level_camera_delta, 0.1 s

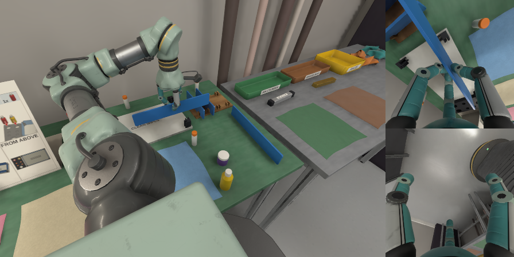R 465 276 -443, 0 100 0, -47 0 88, 142, tips 0 -82 147, 71 41 147, -71 41 147. L -73 400 517, 0 100 1, 46 0 -89, 0, tips 0 10 146, 6 -5 144, -4 -5 145. Base. Head 62 45. Camera 527, 0 71 71, 100 0 0

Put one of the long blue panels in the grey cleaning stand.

R500500500 L461512473499499500533t500472481i471518472m530520470 B500500500
